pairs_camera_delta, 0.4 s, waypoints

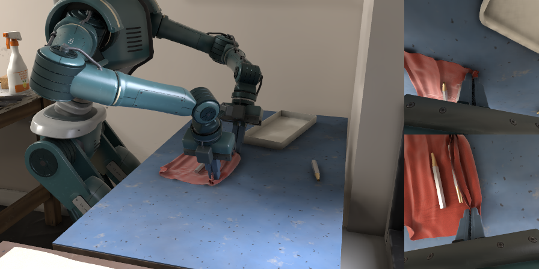R 29 92 1151, 14 74 66, 94 12 -33, 2. L 93 38 1323, -16 98 -10, 94 12 -31, 2. Base. Camera 475, 1 -95 -32

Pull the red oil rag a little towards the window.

R: position x=+1 y=-17 z=-7 rotation rx=+0.0 ry=+0.0 rz=+0.0 grip=-2 | L: position x=+3 y=-18 z=-7 grip=-2 | base forward=+0 left=+0 turn_left=+0.0
